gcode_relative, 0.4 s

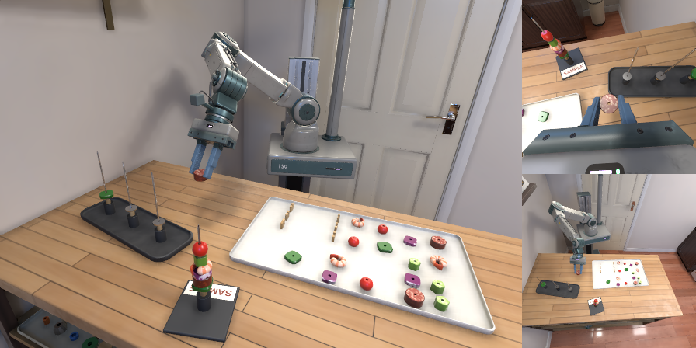R 622 -269 170, 52 -24 -82, -42 -91 0, 31. Camera 1259 -88 471, -90 -5 -42, -7 100 3

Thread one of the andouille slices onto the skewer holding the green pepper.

G91 G1 X-23.4 Y-97.2 Z19.8 A-0.1 B0.0 C-15.5 S30.7
